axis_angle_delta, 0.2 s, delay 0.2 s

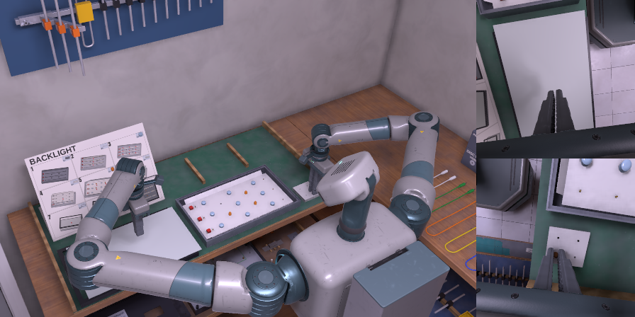R 543 -316 35, 0 0 -100, 100 1 0, 9. L 597 366 128, 0 0 -100, -100 -1 0, 4. Base. Camera -538 704 1393, 65 -41 -64, -51 -86 2

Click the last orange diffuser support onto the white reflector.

right position: 0.1 0.4 2.0; gripper: 0.0
left position: 0.0 0.0 0.0; gripper: 0.7
base: 0.0 0.0 0.0
